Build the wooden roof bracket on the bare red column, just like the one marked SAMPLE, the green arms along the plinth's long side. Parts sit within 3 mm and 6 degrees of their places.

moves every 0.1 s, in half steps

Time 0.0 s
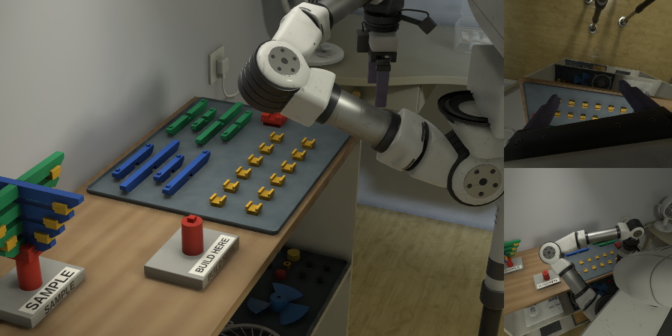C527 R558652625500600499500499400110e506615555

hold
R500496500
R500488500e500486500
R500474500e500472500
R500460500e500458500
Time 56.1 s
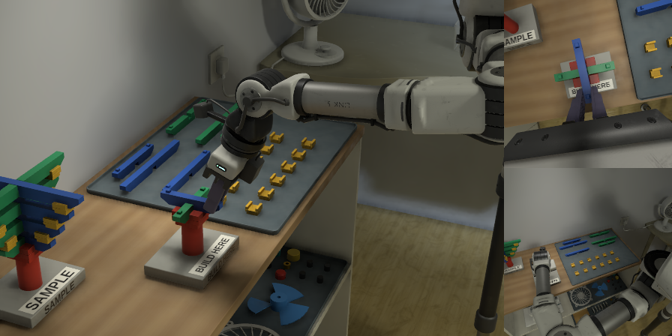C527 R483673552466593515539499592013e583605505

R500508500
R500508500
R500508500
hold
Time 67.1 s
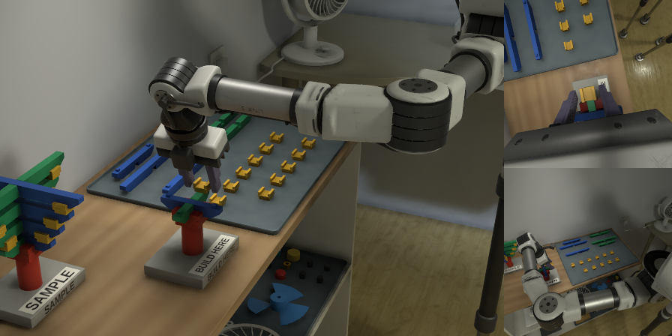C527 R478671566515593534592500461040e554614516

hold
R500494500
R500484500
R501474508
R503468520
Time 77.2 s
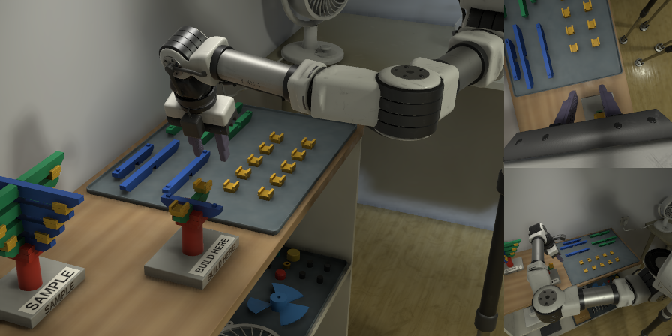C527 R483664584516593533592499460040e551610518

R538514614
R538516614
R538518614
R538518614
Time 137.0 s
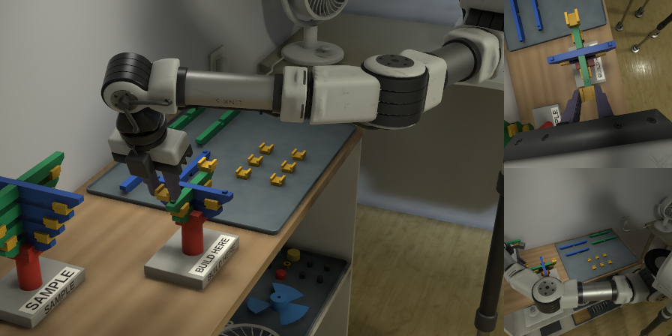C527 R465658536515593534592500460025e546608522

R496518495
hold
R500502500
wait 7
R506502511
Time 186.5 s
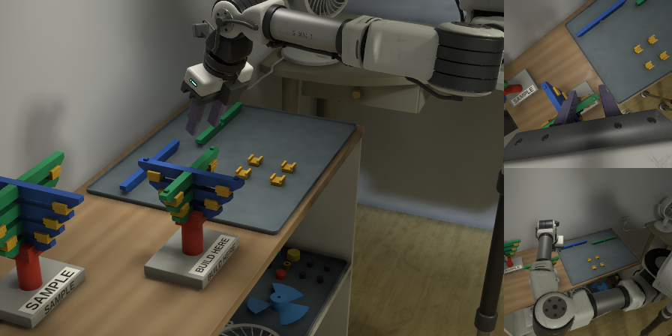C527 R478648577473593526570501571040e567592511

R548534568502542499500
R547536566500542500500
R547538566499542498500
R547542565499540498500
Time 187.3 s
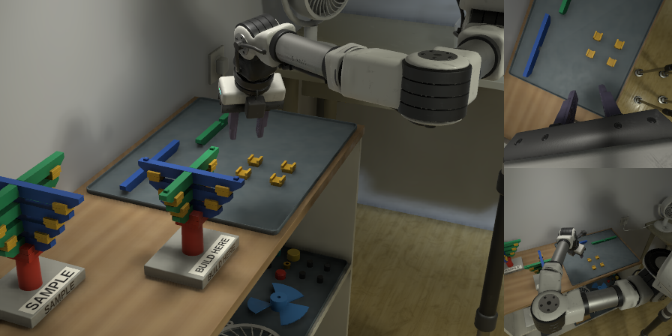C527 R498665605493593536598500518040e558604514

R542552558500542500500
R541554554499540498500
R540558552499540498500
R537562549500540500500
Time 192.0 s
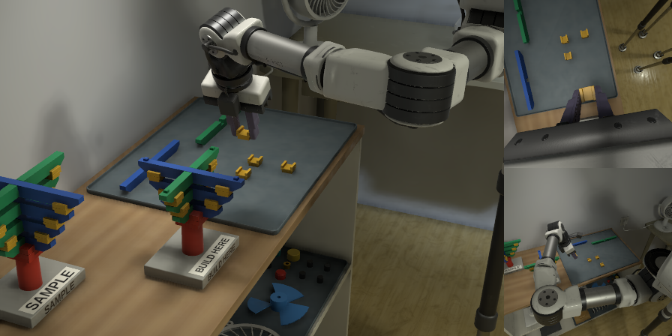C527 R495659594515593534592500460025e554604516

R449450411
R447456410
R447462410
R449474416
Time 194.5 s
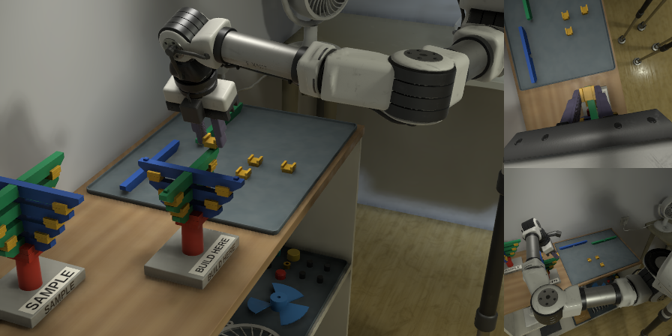C527 R482654575515593534592500460025e554604516

R501506502
R500506500
R500506500
R500506500
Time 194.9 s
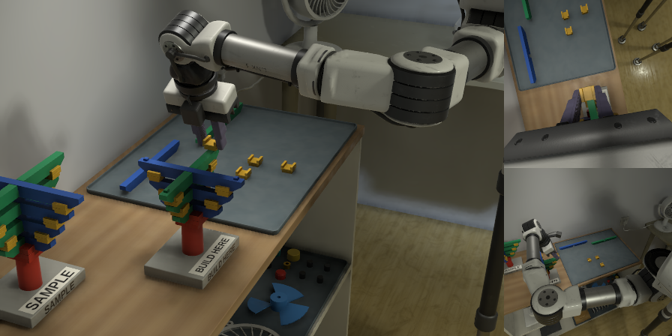C527 R482655576515593534592499460025e554604516

R500504500
hold
hold
R500500500499500498515
hold
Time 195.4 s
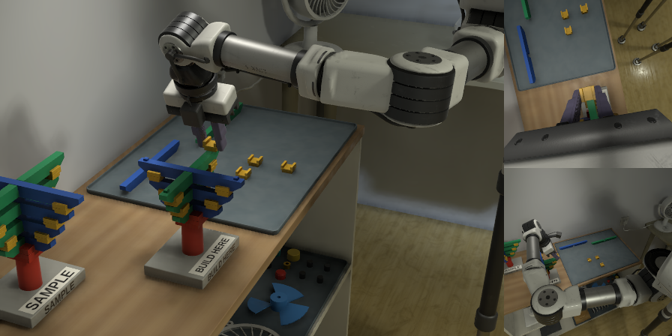C527 R482656575516593534592499460025e554604516

R500500500500500500500
hold
hold
hold
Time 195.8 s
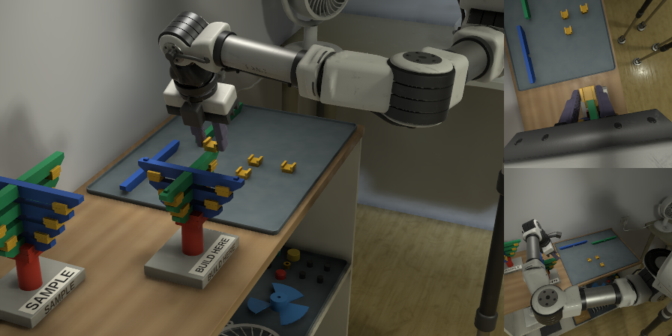C527 R482656575515593534592499460036e554604516

hold
hold
R500494500
R500484500
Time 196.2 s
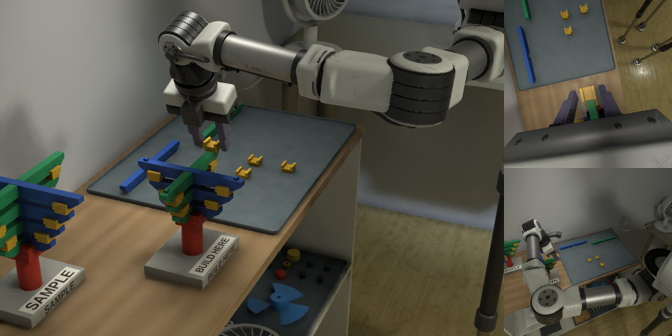C527 R482655575515593534592499460040e554604516

R502474506
R504468518
R509478541
R516502568
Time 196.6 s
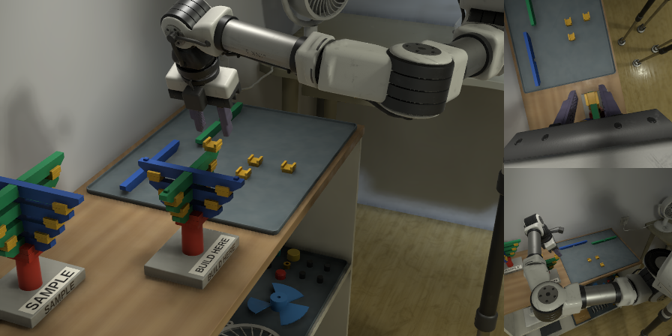C527 R483650581515593534592499461040e553602517

R521528588
R522546596
R522556598
R523562595
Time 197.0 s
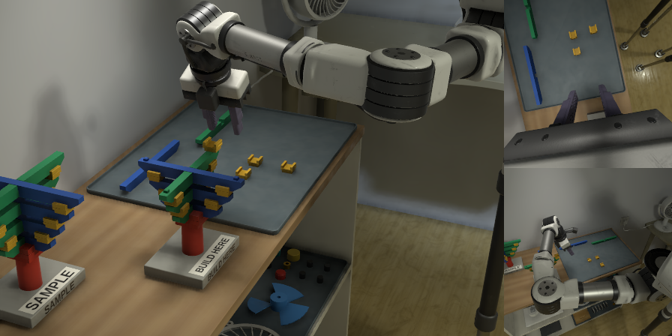C527 R488660600516593533592499460040e548605521

R522566592
R522570590
R521572588e460526532
R518574587
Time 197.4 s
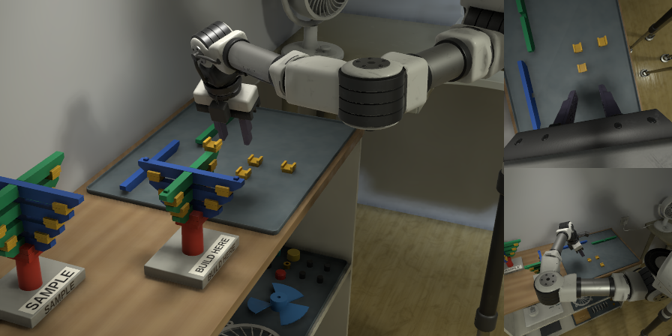C527 R492674617516593534592499460040e540610527

R517576577
R516574566
R513568551
R508558537
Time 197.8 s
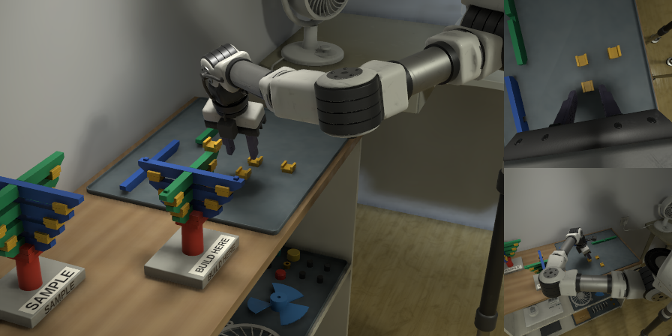C527 R495686629516593534592499460040e533617534

R505546522
R501530510
R501518502
hold
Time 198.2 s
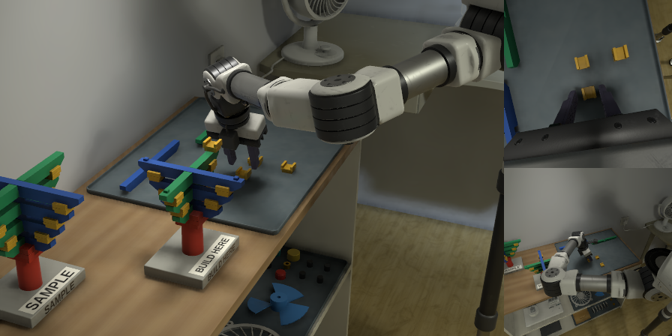C527 R496694632516593534592499460040e532621536

hold
hold
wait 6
R500508500
R499516498
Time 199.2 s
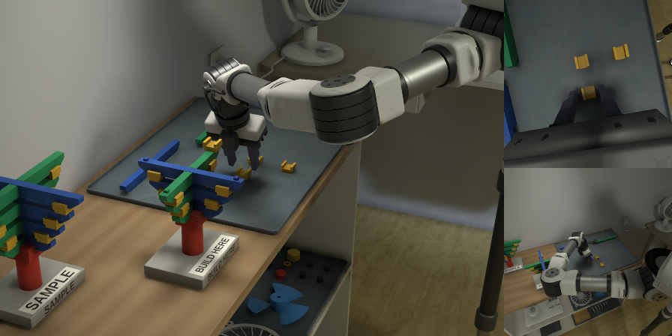C527 R496694632515593534592499460040e532621536

R499522498
R500522500
R501518502
R500512500
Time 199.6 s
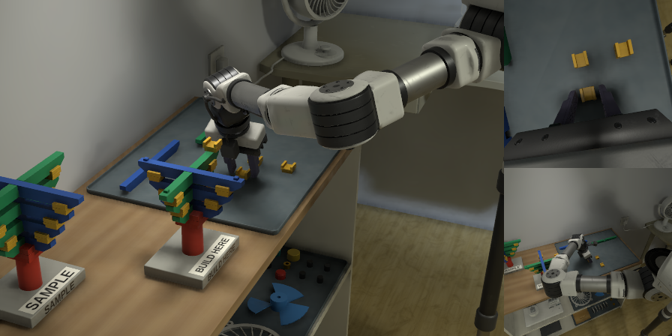C527 R496698632515593534592499460040e532623537

R500506500
R500504500
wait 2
R500500500500500500460
hold
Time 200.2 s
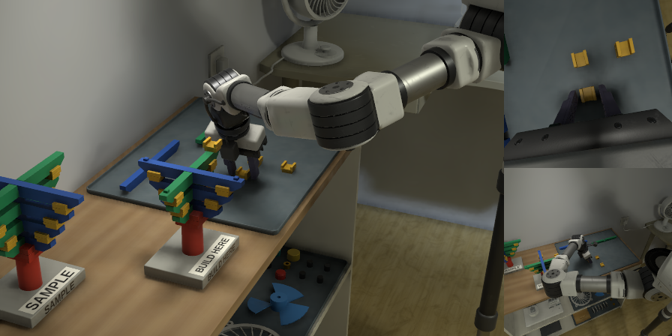C527 R496699632515593534592499460040e532623537

hold
hold
hold
hold
R500498500
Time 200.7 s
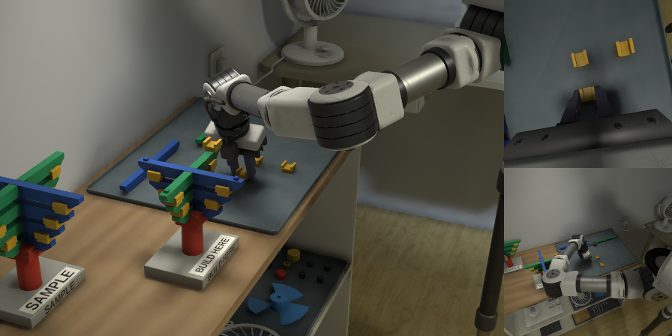C527 R496699632515593534592499460025e532623537

R500488500
R499472498
R499444496
R497420492
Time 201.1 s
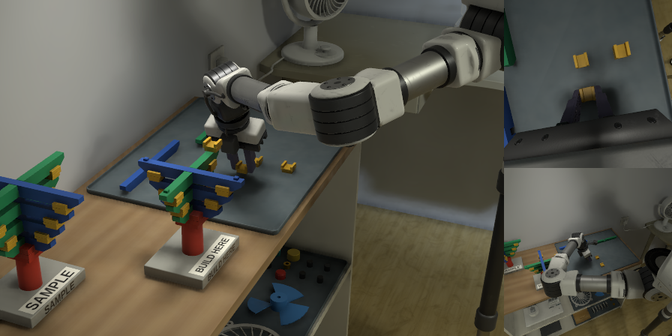C527 R495694631515593534592499460025e532621536

R494402481
R492394469
R487392454
R482398441
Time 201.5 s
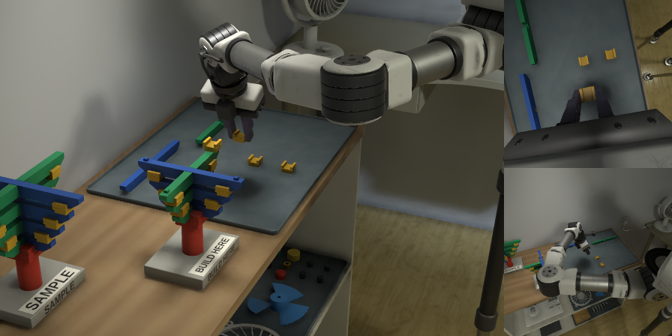C527 R494673626515593534592500460025e535610532

R475410426
R472420417
R470432409
R470442403
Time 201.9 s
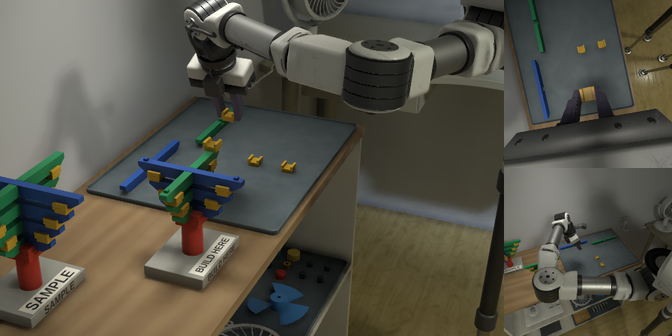C527 R489658612515593534592499460025e542603525

R468452397
R466460391
R463468390
R463476390
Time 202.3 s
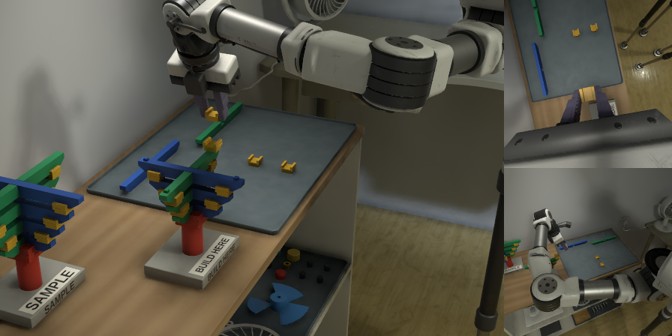C527 R482648589515593534592499460025e548601521

R465482387
R465488387
R464494386
R462498386
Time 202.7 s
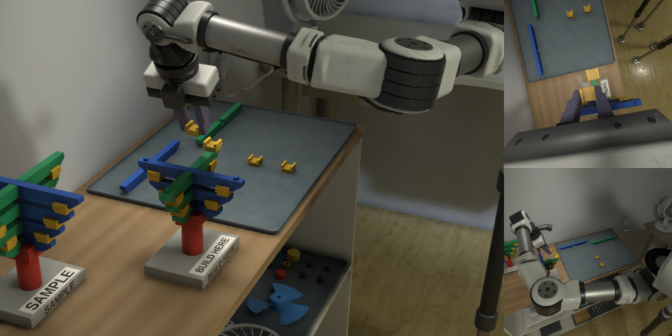C527 R475645569516593534592499460025e551601519

R462504386
R463510388
R467518395
R469522407
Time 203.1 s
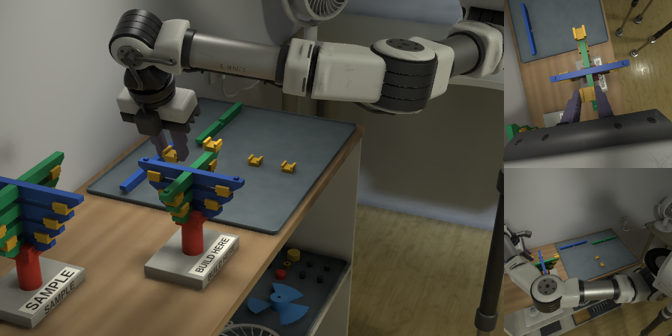C527 R467646544516593534592499460025e548602521

R475526424
R481526443
R489526466
R493522485
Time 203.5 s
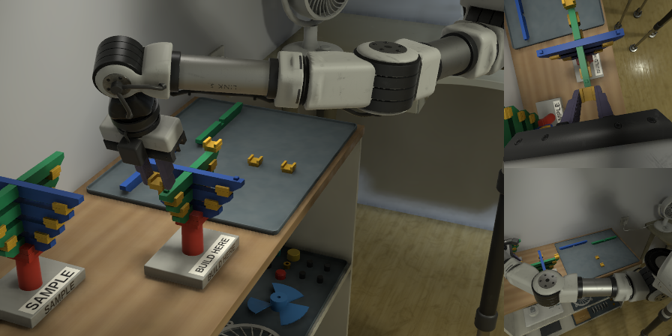C527 R464651532516593534592499460025e543604524

hold
hold
R500500500
hold
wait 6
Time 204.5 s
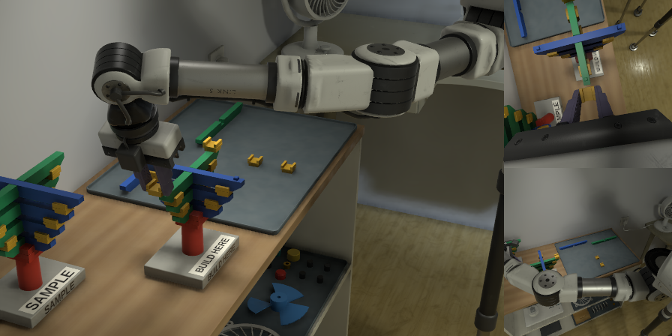C527 R463653531515593534592499460025e543604524

R504502511
R510504524
R515504531
R513504527
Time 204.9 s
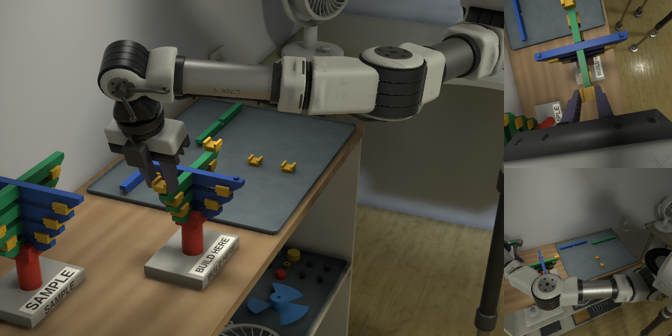C527 R465653536515593533592499460025e545605522

R508504518
R503504509
R499506503
R500506500
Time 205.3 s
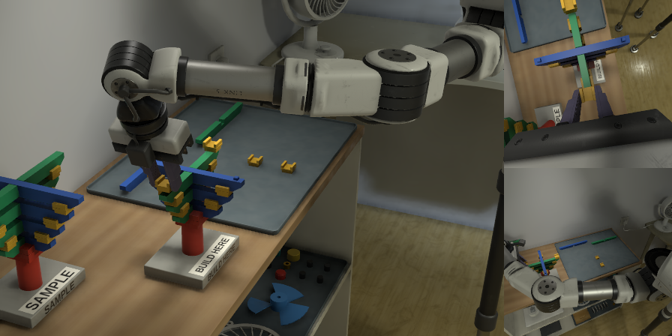C527 R466655537515593534592499460025e546605521

R500506500
R500506500
hold
hold
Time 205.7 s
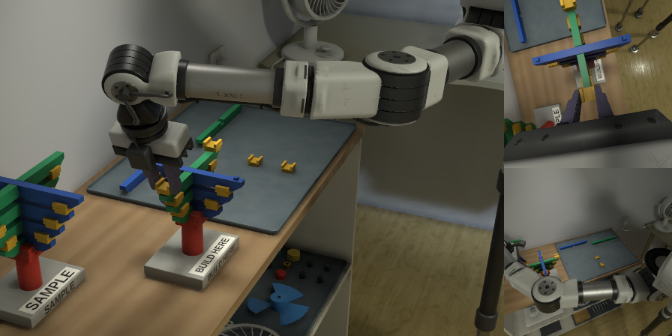C527 R466656537515593534592499460025e546606521

R500500500
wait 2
R500500500499500498515
hold
R500500500500500500500
hold
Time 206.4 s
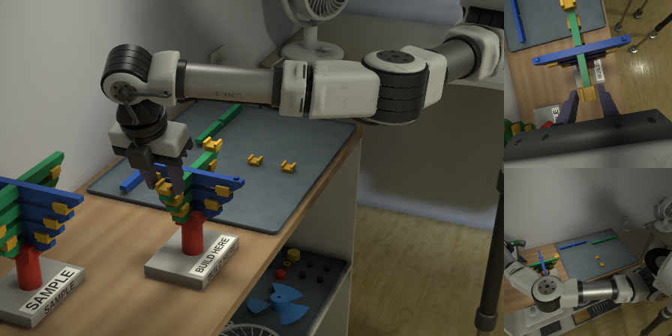C527 R466656537516593533592499460040e546606522

hold
hold
R500494500
R500482500
R503462508
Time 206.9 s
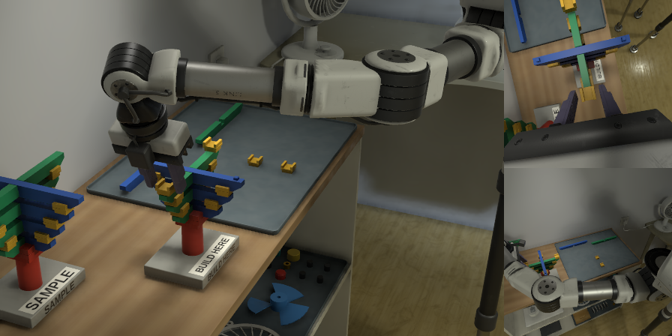C527 R466654537516593533592499460040e546605522

R508442525
R517440551
R527456582e520472489
R535480604
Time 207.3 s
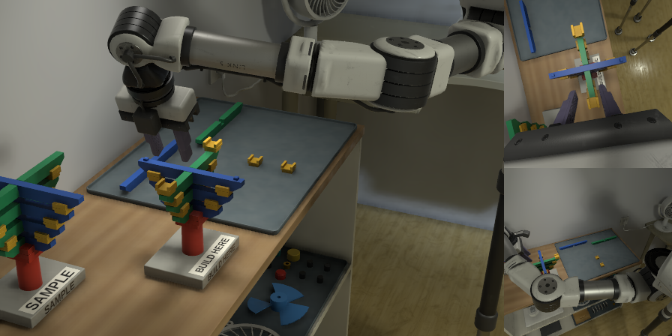C527 R469644547515593533592499460040e549600520

R538498614
R539510616
R539520616
R537526616
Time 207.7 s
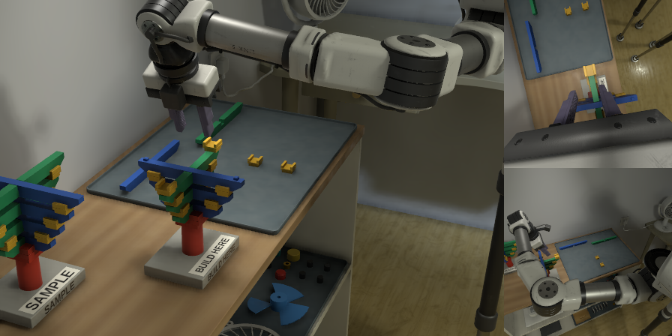C527 R476645569516593533592499461040e551600519

R536532614
R535536613
R537538610
R536542608
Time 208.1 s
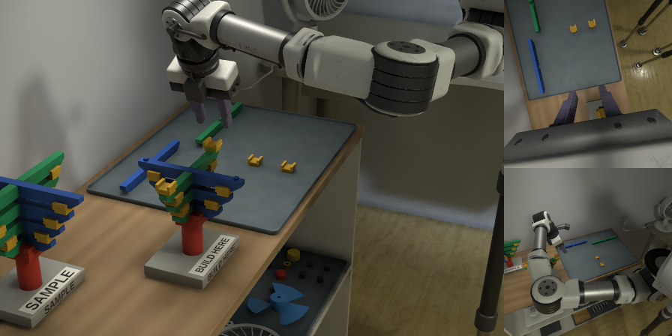C527 R483651589516593533592499460040e548603521

R536546608
R534548607
R534552607e462512532
R533554605
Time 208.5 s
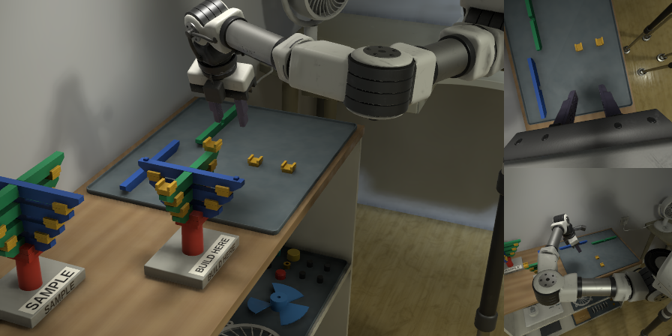C527 R491661613516593533592499460040e541606526

R534560602
R533564599
R532570595
R528572585
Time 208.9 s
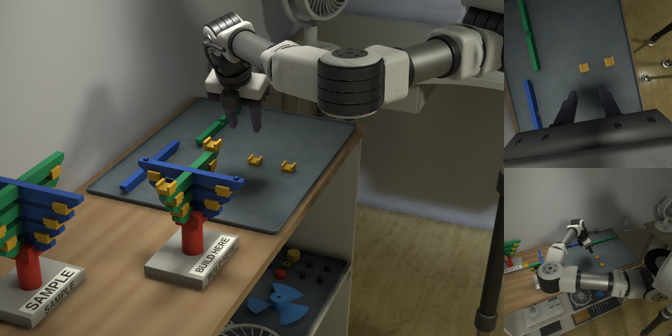C527 R497674633516593533592498460040e532610535

R525576574
R519572557
R513566538
R505552522
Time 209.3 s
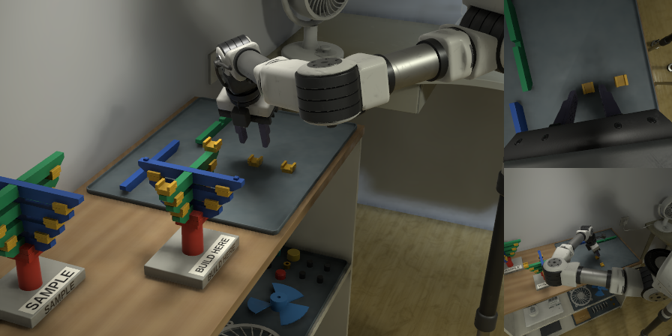C527 R501687644516593533592498460040e526617544

R503536508
R501520502
hold
hold
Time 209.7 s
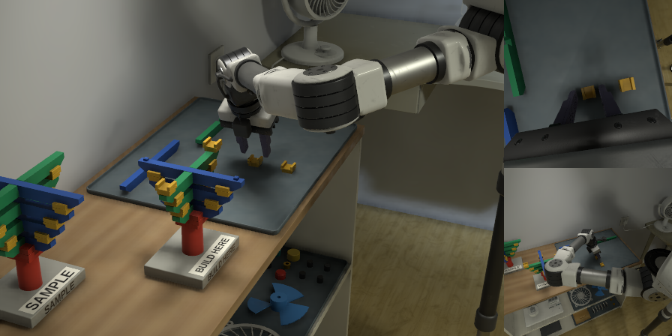C527 R502694646516593534592499460040e526620545

hold
R500500500
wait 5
R500508500
R500516500
R500522500
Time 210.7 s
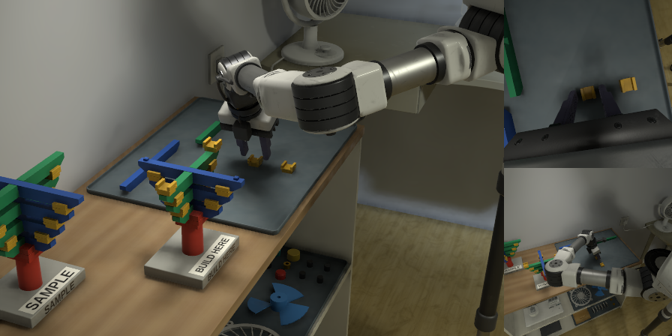C527 R502696646516593534592499460040e526621545

R498522501
R498516501
R500512500
hold
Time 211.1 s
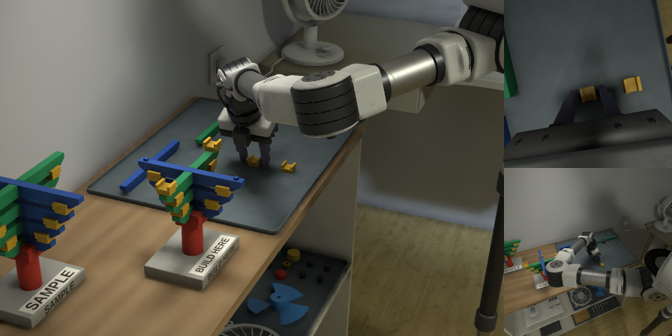C527 R502699646516593534592499460040e526622545

R500504500
hold
R500502500500500500460
hold
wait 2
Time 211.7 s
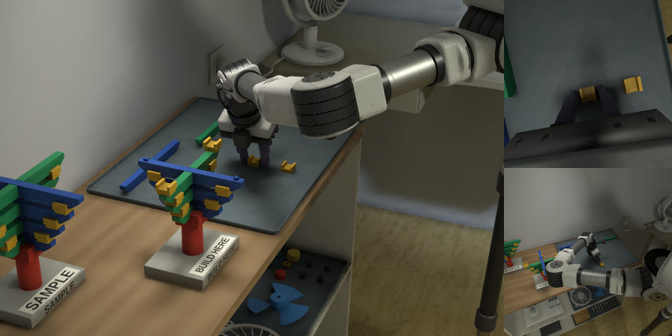C527 R502699646516593534592499460030e526623545

hold
hold
R500492500
R500482500
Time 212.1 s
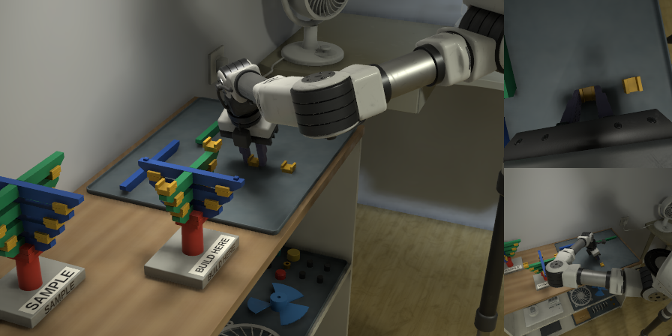C527 R502699646516593534592499460025e526623545

R499462490500494500500
R498444475500486500500
R498432456500476500500
R499432439500468500500
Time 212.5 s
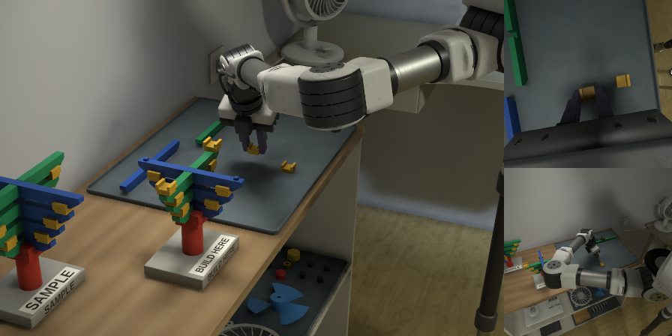C527 R501689642512593535595499468025e529616540

R497438427500462500500
R495444422500458500500
R496450417500458500500
R497454415500460500500
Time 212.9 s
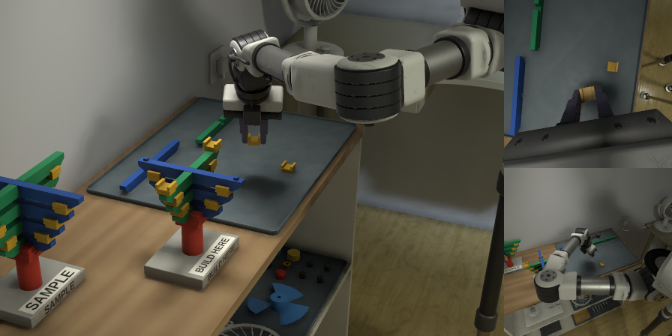C527 R501677626502593537600500496025e541608526

R496456413500460500500
R496458413499460498500
R496458411499460498500
R497460408500460500500
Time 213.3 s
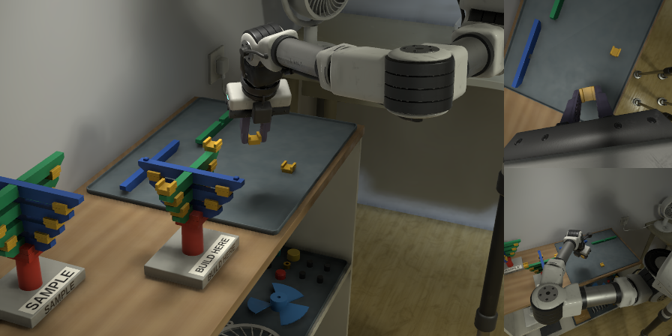C527 R500670611493593536598499520025e556601515

R497462408500460500500
R497466408500460500500
R496466406500460500500
R498468406500458500500
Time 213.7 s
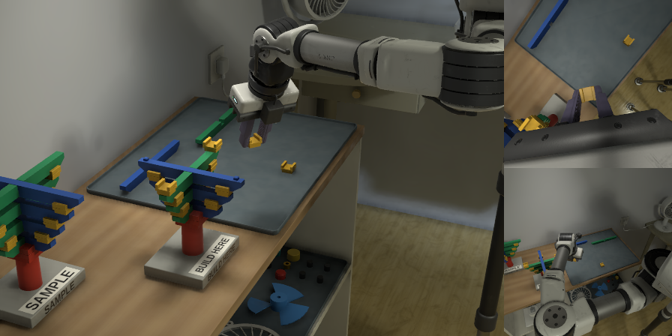C527 R499662591482593533587499550025e573596508

R498468406500458500500
R498470406500460500500
R497472404500460500500
R497474402500460500500
